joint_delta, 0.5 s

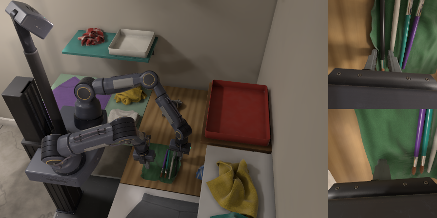R joints -16 72 13 103 -84 34 14, 405 16 764, 14 -1 -99, 99 -5 14, 0. L joints 7 78 25 64 -53 61 -56, 560 97 770, -12 1 -99, -99 6 12, 25. Torso joints 568. Base. Camera 681 -927 2154, -13 70 -70, 99 16 -2

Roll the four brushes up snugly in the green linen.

R501502499498499499500500 L496519500463503510483499 B500500500
